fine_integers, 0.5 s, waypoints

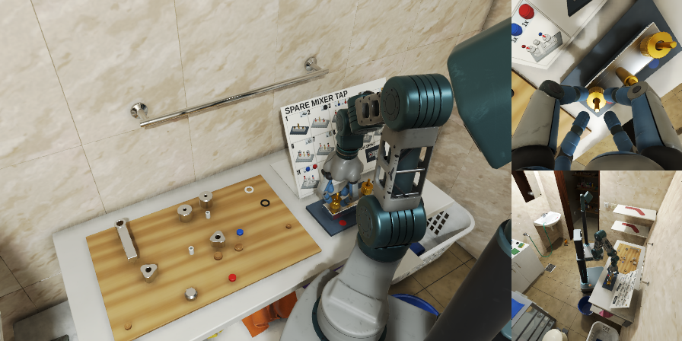R 212 -375 95, 0 0 -100, -85 53 0, 41, tips 0 -30 157, 27 0 157, 0 30 158, -30 0 157. Base. Camera 55 463 916, 34 -66 -67, -88 -47 2
21225,-37465,9492,15231,-27418,34,4104,0,-3003,15660,2724,0,15671,0,3001,15790,-2975,0,15702,0,0,0

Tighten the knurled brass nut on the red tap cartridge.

21237,-37497,9752,26079,-17537,-40,4308,0,-3103,15760,3139,0,15798,0,3178,15781,-3075,0,15802,0,-2,0
